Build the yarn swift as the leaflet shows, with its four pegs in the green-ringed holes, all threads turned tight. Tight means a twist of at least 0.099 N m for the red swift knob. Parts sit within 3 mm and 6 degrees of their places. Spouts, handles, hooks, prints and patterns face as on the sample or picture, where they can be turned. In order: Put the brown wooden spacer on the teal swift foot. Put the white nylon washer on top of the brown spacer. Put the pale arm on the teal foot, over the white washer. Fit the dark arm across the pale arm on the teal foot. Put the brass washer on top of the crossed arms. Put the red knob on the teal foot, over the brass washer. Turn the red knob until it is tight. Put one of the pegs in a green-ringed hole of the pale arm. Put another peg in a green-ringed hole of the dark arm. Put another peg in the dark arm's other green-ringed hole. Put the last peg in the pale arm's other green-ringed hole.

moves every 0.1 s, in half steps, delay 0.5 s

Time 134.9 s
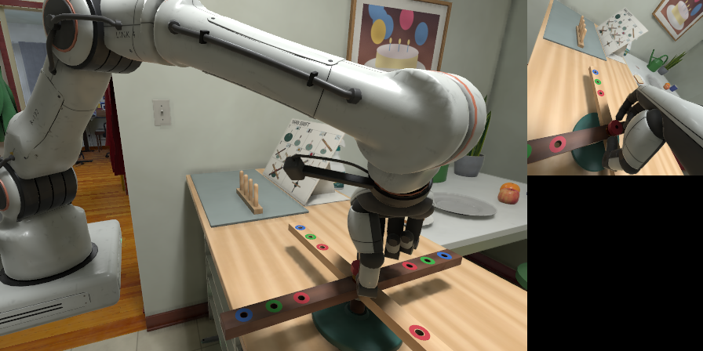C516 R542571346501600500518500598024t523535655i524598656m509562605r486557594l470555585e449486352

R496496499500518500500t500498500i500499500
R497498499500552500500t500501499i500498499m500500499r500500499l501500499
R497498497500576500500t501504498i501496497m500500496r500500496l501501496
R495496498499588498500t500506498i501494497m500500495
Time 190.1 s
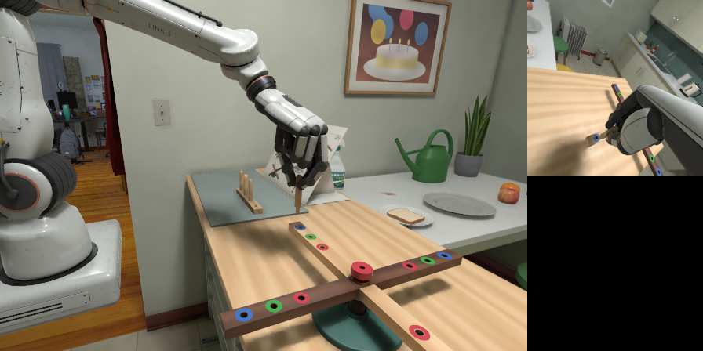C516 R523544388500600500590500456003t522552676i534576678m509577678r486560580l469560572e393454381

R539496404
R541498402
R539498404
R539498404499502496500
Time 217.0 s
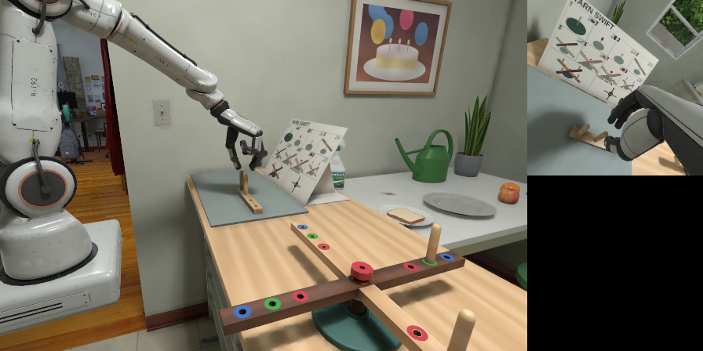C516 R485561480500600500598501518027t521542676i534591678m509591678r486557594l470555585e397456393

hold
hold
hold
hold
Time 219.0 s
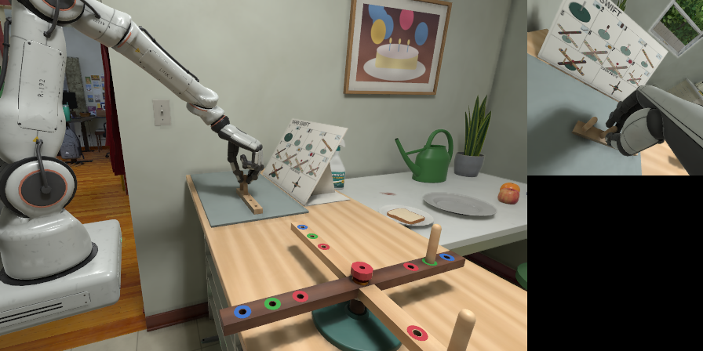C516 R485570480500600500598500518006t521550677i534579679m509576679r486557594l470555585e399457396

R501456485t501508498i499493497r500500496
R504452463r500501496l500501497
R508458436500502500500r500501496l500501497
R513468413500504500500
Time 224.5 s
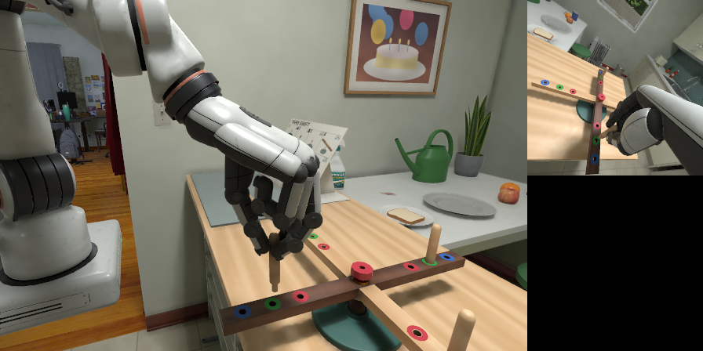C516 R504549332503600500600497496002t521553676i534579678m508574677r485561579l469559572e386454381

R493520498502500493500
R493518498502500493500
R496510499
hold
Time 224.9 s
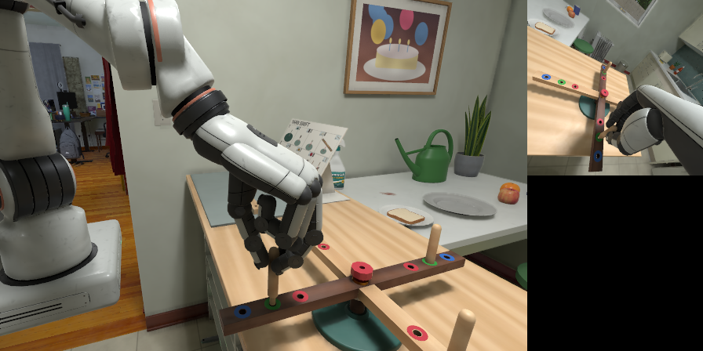C516 R505554332500600500600500496003t521553676i534579678m509575678r485561579l469559572e389454379

hold
R498512501501500497500
R496522499502500495500
R496524499t501510497
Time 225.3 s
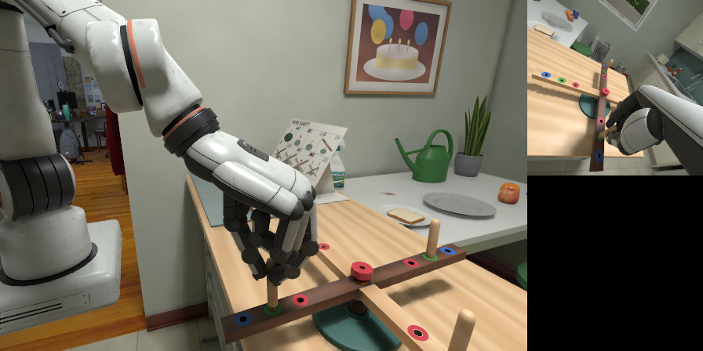C516 R504558332504600501600496496003t521553676i534579678m509575678r485561579l469559572e388454379

R496520499501500497500t501511496i498490496m500498499
R496516501t502513496i497489496
R498514501
hold
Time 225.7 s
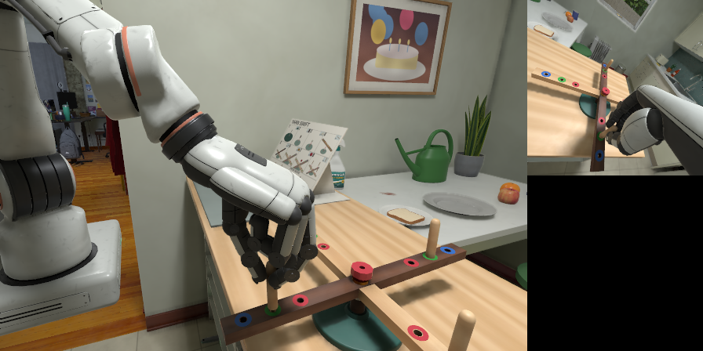C516 R503560332506600502600494496003t521553676i534579678m509575678r485561579l469559572e389454379

Ri498490496
hold
hold
R501502504498500507500
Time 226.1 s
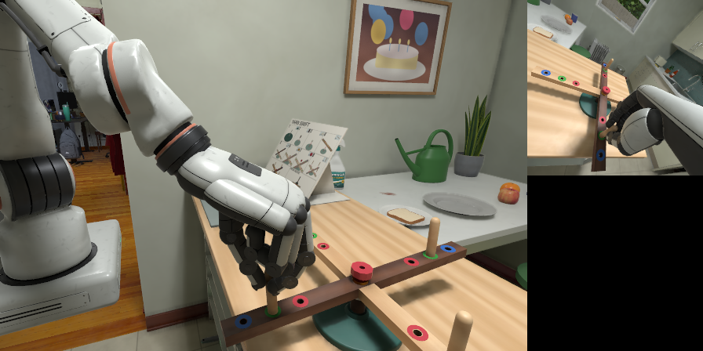C516 R503561331508600502600492496002t521553676i534579678m509574677r485561579l469559572e389454379

R506492504497500510500
R508486504497500510500
R507482502497500510500t502509497i498492497
R504486501498500507500t501503499i499497499m500499500
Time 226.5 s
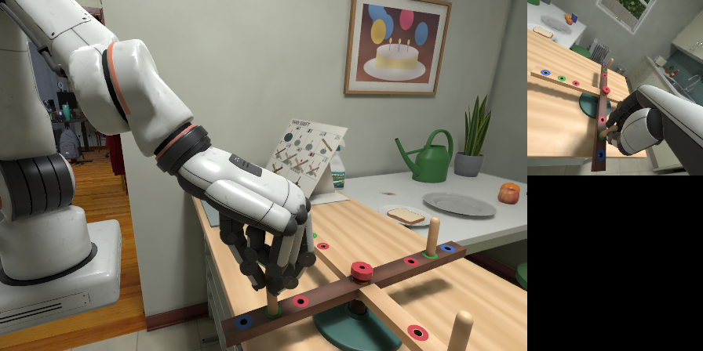C516 R503561331508600502600492496002t521553676i534579678m509574677r485561579l469559572e389454379

R503494501499500503500t500499500i500501500m500501500
Rt500499500i500501500
Rt500498500i500502500m500503500
Rt500498500i500502500m500503500
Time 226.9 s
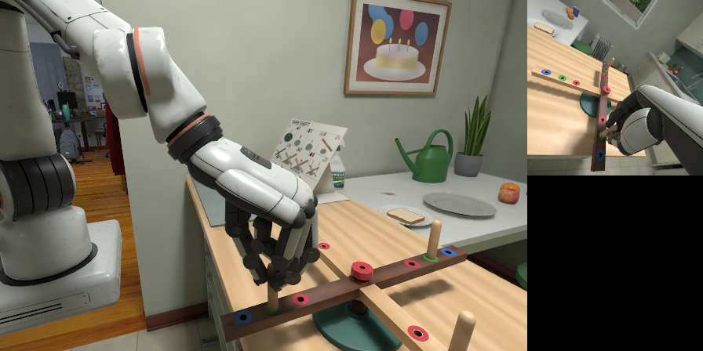C516 R504558332501600500600499496002t521553676i534579678m509575678r485561579l469559572e390454378

Rt500494500i499505500m500508500r500499502l500499502
R498500501500502500500t500491500i500510499m500516500
R498496501t500493500i499508499m500512500r500497508l501497507
R498476501500500500500i500505500r500498506l501499504
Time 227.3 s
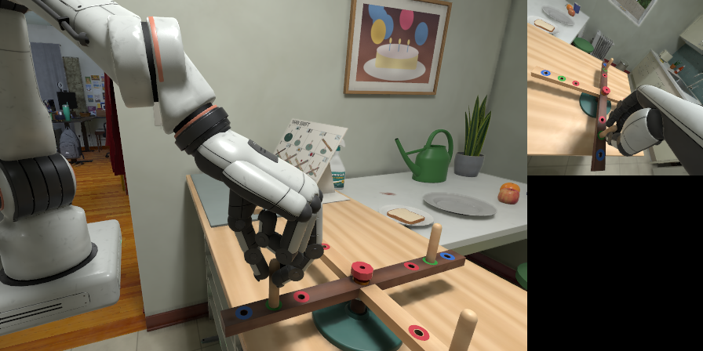C516 R505558332500600500600500496006t521551676i535581678m509576678r485561579l469559572e390454378

R498456501500498500500r501496506l501498508
R498444507r500498505l501499506
R498446520
R491460554500498500500r500500503
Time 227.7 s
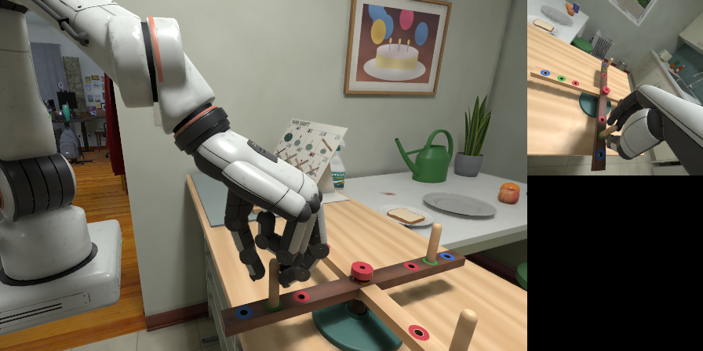C516 R505558332500600500600500495026t521543676i534590677m509590678r486559583l469558575e390454378

R484478590500494500500r500501502l501500501
R480492610500492500500r500501502
R482498610501494502500r500501502
R482500608501494502500
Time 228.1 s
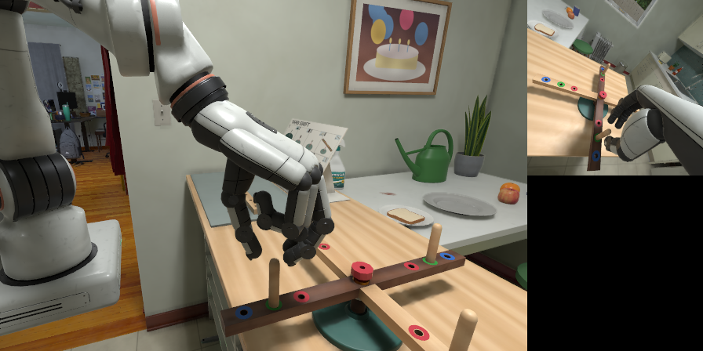C516 R505547333500600500600500496028t521542676i534591678m509591678r486556591l469556583e386454381

R482500610503494501500
R482500610503494501500
R482502610502494499500
R483504611504494499500
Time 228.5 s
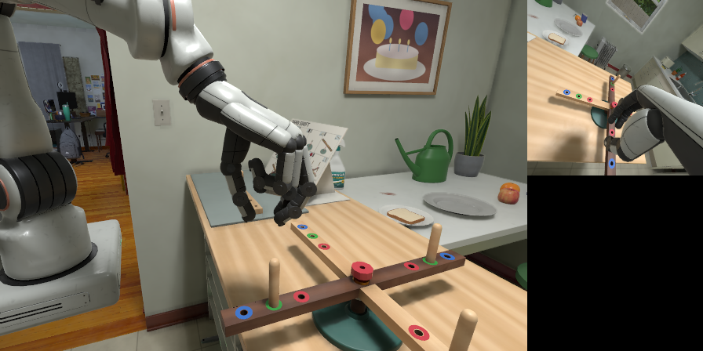C516 R501544355500600499600500500028t521542676i534591678m509591678r486557593l470556584e374455385

R483506611504494501500
R482506610503494501500
R482508610503494501500
R483510611
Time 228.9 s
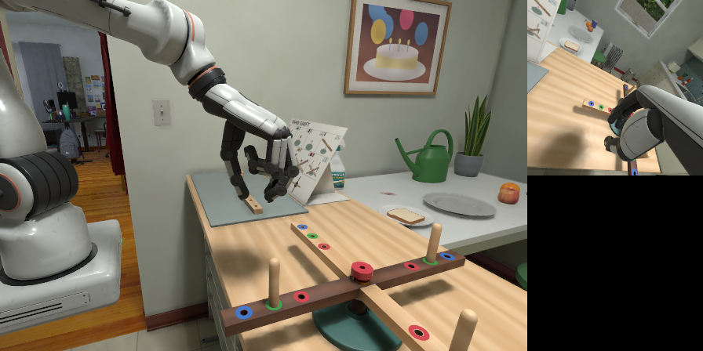C516 R497544379500600498600500504028t521542676i534591678m509591678r486557593l470556584e364457382

R482512610503496501500
R483512611504494501500
R483512611504492501500
R482516610503492501500
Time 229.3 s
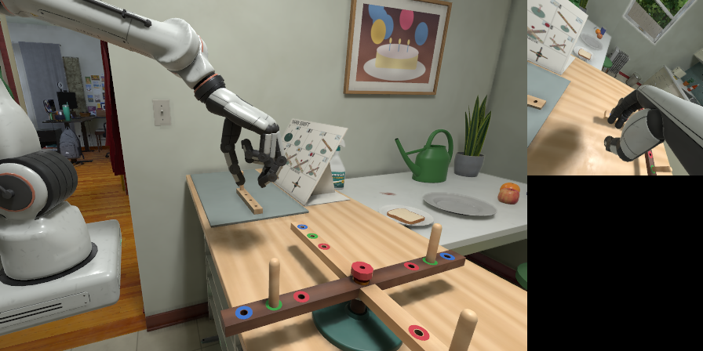C516 R494546403500600498600500509028t521542676i534591678m509591678r486557593l470556584e363458375

R484516607503492501500
R484516609504492501500
R484516609504492501500
R482516610503492501500
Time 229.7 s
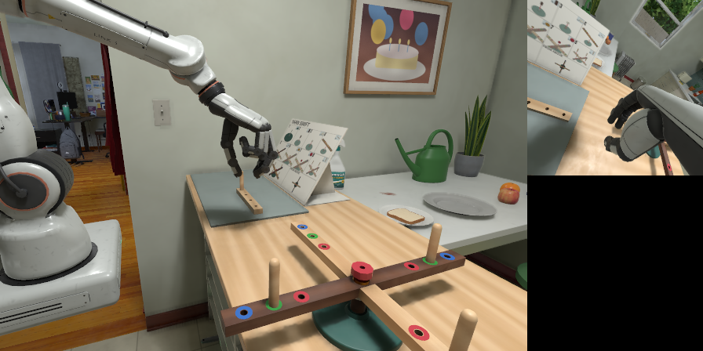C516 R490548427500600499599500512028t521542676i534591678m509591678r486557593l470556584e371456371

R484516607503494501500
R484516607503494501500
R484518609503492501500
R484518607502492499500
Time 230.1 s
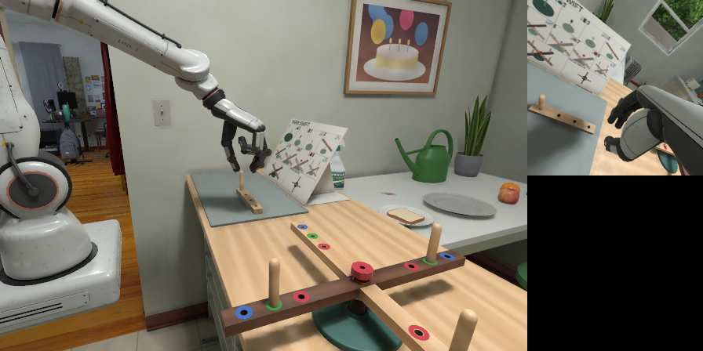C516 R487552451500600499598500518028t521542676i534591678m509591678r486557593l470556584e382455375

R485516598504494499500
R489512573504496501500
R493508549
R497504522503498501500
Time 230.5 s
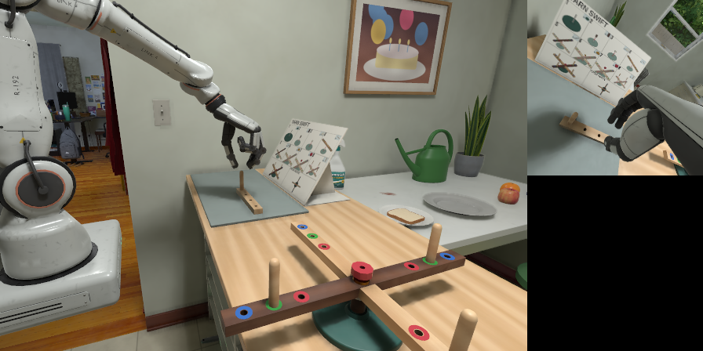C516 R483555475499600498597501523028t521542676i534591678m509591678r486557594l470556584e393455387

R499500504
hold
hold
hold
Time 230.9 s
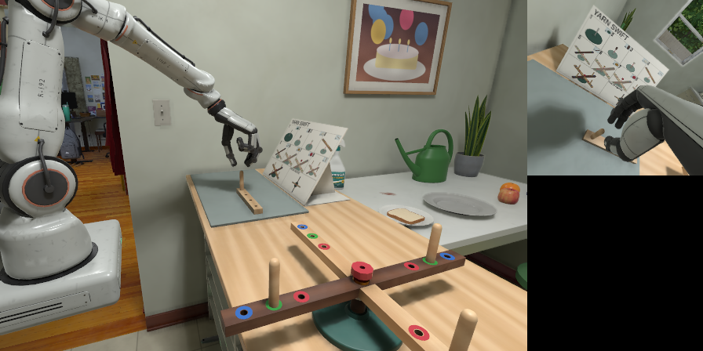C516 R481559492499600499597501526028t521542676i534591678m509591678r486557594l470556584e399457398

R501498496
R502496493
hold
hold
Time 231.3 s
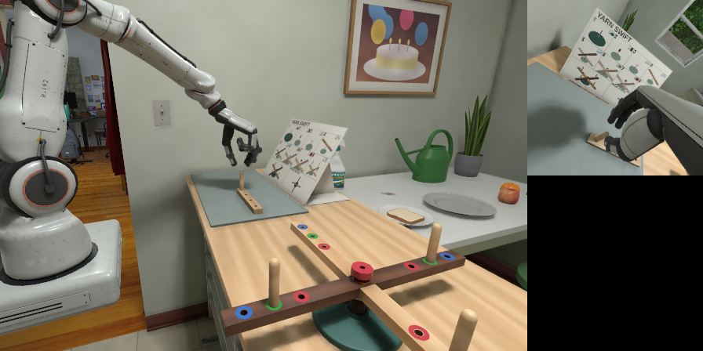C516 R481559493499600500596501526028t521542676i534591678m509591678r486557594l470556584e399457398

hold
hold
hold
hold
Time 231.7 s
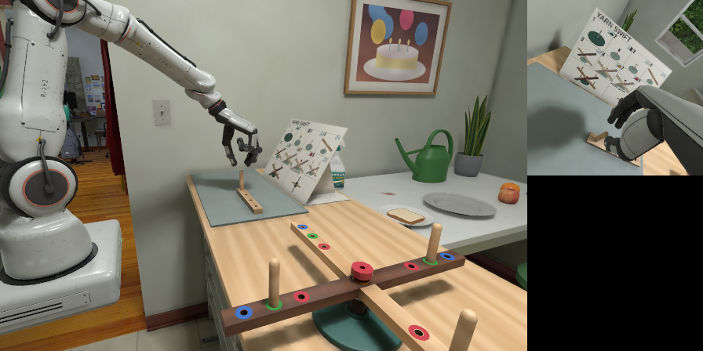C516 R481559493499600500596501526028t521542676i534591678m509591678r486557594l470556584e399457398

R499516496
R499534496
R499546498
R499542498
R499534498
R499522498
R499510496
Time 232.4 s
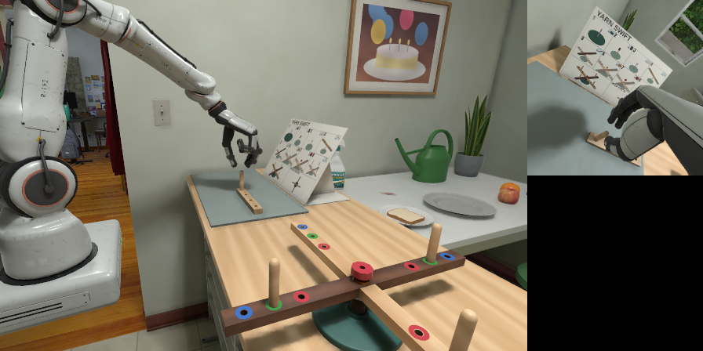C516 R481562493499600500596501526028t521542676i534591678m509591678r486557594l470556584e399457399

hold
hold
hold
hold
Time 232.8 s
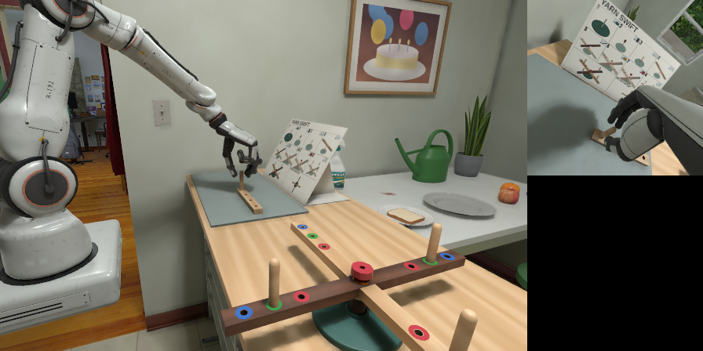C516 R481570493499600500596501526028t521542676i534591678m509591678r486557594l470556584e401458401

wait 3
Rt500503500i500495500m500496500
hold
Rt500503500i499495500m500496500
Rt500503500i499495500m500496500
Ri500495500m500496500
Rt500503500i500495500m500496500
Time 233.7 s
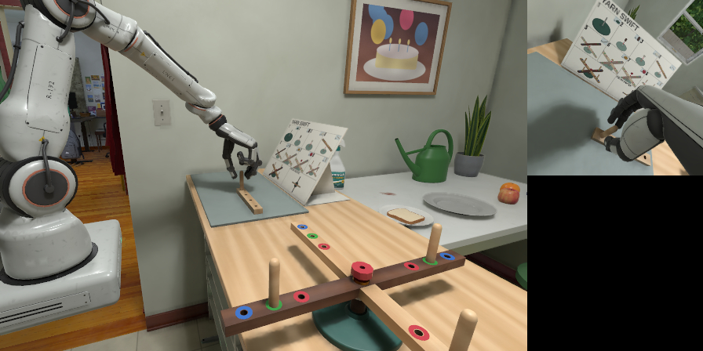C516 R481571493499600500596501526027t521543676i534590678m509590678r486557594l470556584e401458401

Rt500503500i500495500m500495500
Ri500495500m500496500
Rt500503501i500495500m500495500
Rt500503501i500494500m500495500
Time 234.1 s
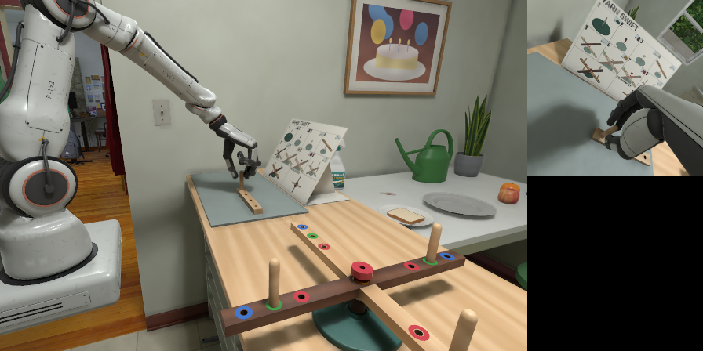C516 R481571493499600500596501526016t521546676i533583678m509585678r486557594l470556584e401458401

Rt500499500i500500499m500495500
Rt500504499i499498499m500499499
Rt501511497i499496498m500498498r500501497l500500498
Rt501516495i499494498m500497497r500500496l501500496
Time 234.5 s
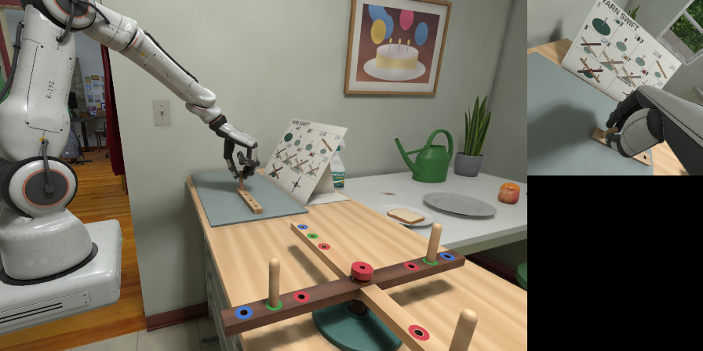C516 R481571493499600500596501526008t521549676i534578678m509579678r486557594l470556584e401458401

R499488498t501511497r500500496
R499468498t501510497i498494498m499494498r500500496l501501496
R505452484t501510497r500500496l501501496
R516450461r500501496
